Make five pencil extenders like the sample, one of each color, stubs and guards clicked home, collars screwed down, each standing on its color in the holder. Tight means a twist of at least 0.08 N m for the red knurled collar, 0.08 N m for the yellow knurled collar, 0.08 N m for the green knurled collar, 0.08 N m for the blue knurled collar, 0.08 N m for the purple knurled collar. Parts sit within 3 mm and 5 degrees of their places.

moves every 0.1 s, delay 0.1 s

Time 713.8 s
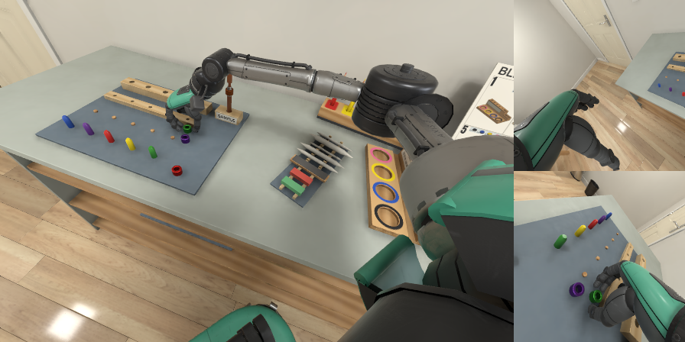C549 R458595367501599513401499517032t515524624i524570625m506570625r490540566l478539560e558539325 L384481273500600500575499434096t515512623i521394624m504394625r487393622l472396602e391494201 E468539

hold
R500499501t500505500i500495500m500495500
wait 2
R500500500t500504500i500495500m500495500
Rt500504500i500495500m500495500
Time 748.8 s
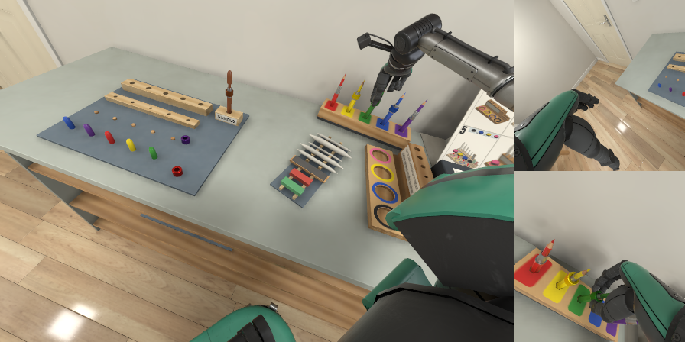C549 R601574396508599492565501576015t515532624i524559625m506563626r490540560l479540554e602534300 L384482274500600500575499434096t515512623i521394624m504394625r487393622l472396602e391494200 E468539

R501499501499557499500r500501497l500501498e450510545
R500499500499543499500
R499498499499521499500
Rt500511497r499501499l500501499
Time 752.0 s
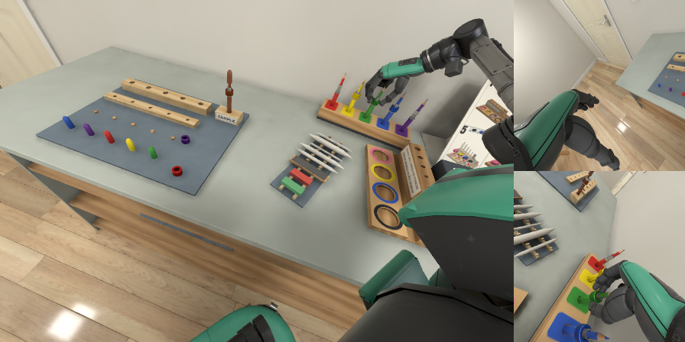C549 R602574396505599512412498548018t515530625i523562626m506563625r490540566l479539560e602533301 L384482273500600500575499434096t515512623i521394624m504394625r487393622l472396602e391494201 E468539

R500501501499538499500t500501500i500498500
R499500500500546500500t501505498i500498499m500497499r500500499
R499500500501547500500t501510497i499496498m500495498r500500497l500500498e517491474
R498500501501547500500t502513496i499495498m500494497l501500497
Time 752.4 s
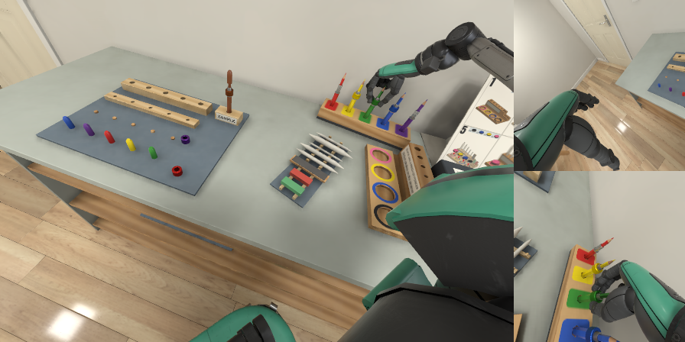C549 R602574396510599506449500586016t515531624i524561626m506563626r490540566l479539559e610529289 L384482273500600500575499434096t515512623i521394624m504394625r487393622l472396602e391494201 E468539

R498500502501547500500i499494498r500500497
R500500501500548499500t502511497r500500497l501501497
R500499502500551499500r500500497
R500499503500555500500m499494498r500500497l500500498
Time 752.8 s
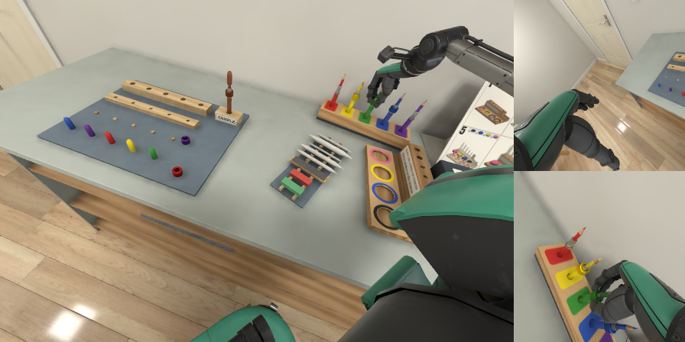C549 R601575396511599498515501599015t515532624i524561625m507562625r490540562l479540556e609530291 L384482274500600500575499434096t515512623i521394624m504394625r487393622l472396602e391494201 E468539

R500499502500557500500r500500497l500500498
R501499502500558499500
R501499502499558499500m500495498r500501497l500501498
R500499501499556499500
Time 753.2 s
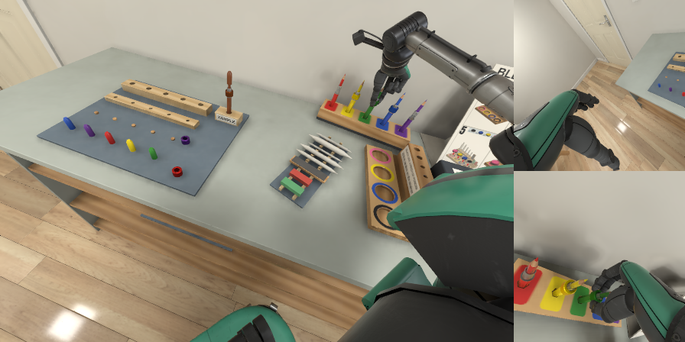C549 R601575397505599490582502557015t515531624i524560625m506561625r490540559l479540553e596537306 L384482274500600500575500434096t515512623i521394624m504394625r487393622l472396602e391494201 E468539

R499499500499538499500
R499499499499517499500r499501499l500501499
hold
hold
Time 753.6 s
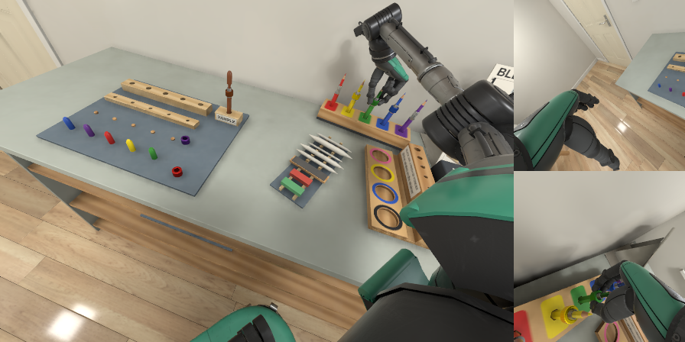C549 R601575397500599488599502515015t515531624i524560625m506562625r490542557l478541552e586538314 L384482274500600500575499434096t515512623i521394624m504394625r487393622l472396602e391494200 E468539

R499499499500498500500t502510498i499496499m500496499r500501499l500500499
R499499500500494500500t501504499i499498499m500498499
R500499500500476500500t500499500i500501500m500501500r500499500l500500501
R500500499500456501500t500498500r500499501l500500501
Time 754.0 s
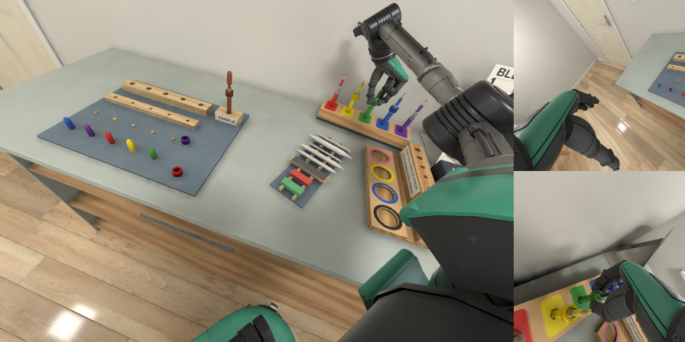C549 R601575397501599488597501522016t515531624i524561625m506562625r490542556l478542551e591538311 L384482274500600500575499434096t515512623i521394624m504394625r487393622l472396602e391494200 E468539

R500500497500445501500t500498500i500502500m500502500
R499499497500443501500t499498500i500502500m500502500
R499499497500442501500t499498500i500503500m500502500
R499500498500443501500e524484466
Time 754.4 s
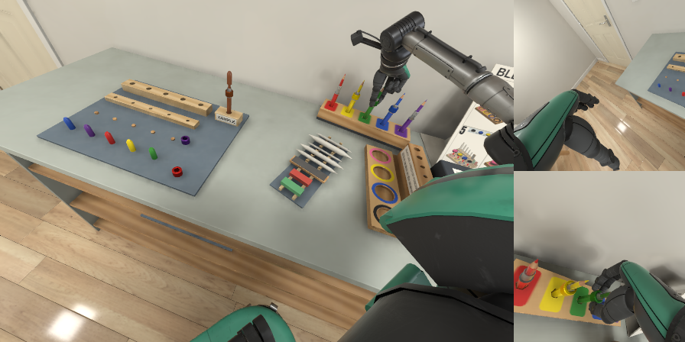C549 R601575397510599493554501584021t515528625i524563625m506564625r490541557l478542552e607531294 L384482274500600500575499434096t515512623i521394624m504394625r487393622l472396602e390494201 E468539

R500500498501447502500i500502500r500500502l501500501
R501499498501450502500r500500503l501498503
R503499498501452501500r500499503l500499502
R502499499501452502500t501500500r500499506l501498503
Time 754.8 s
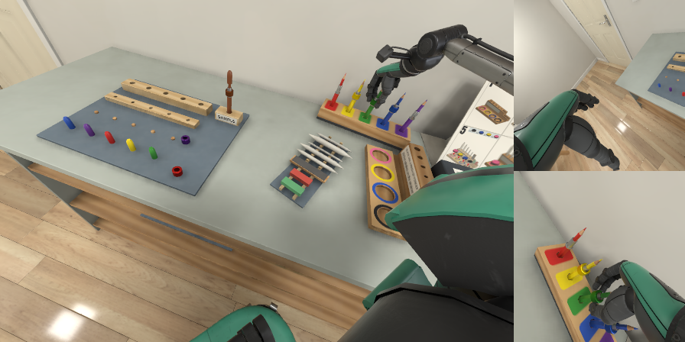C549 R601575396512599502481500598023t514527625i524565625m506565625r490541559l478541554e611528288 L384482274500600500575499434096t515512623i521394624m504394625r487393622l472396602e391494201 E468539

R501499500500453502500m500501500l501498503
R501499500500454501500r500500504
R502499501500456501500r500500502l500500502
R501499500501467501500r500500502
